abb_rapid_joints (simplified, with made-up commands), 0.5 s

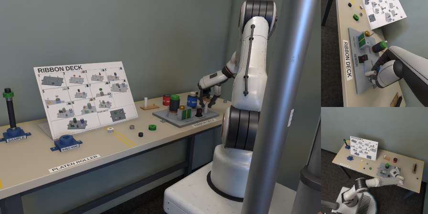R joints 59 28 93 28 72 -150, 492 -446 63, 20 -21 -96, 76 65 2, 6, tips 21 46 176, 23 82 178, 10 63 89, -15 61 79, -31 60 72. Torso joints 428. Base. Camera -204 604 450, 67 -67 -32, -70 -71 5
MoveAbsJ [59.4,28.0,92.6,27.7,71.6,-150.2], v10, fine, tool0;
g_MoveTo 5.6;
Set_thumb [21.1,45.8,176.3];
Set_index [22.8,81.9,178.5];
Set_middle [9.5,63.5,88.7];
Set_ring [-14.7,61.2,79.3];
Set_little [-31.4,59.9,72.0];
Set_torso [428.0];
Set_base [0.0,0.0,0.0];

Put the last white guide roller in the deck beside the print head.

MoveAbsJ [59.0,25.9,90.4,24.7,75.4,-147.9], v60, fine, tool0;
g_MoveTo 28.2;
Set_thumb [20.9,28.1,176.3];
Set_index [21.1,101.4,177.4];
Set_middle [8.5,62.2,99.2];
Set_ring [-14.7,58.0,87.7];
Set_little [-29.5,54.7,78.3];
Set_base [0.2,0.0,0.0];
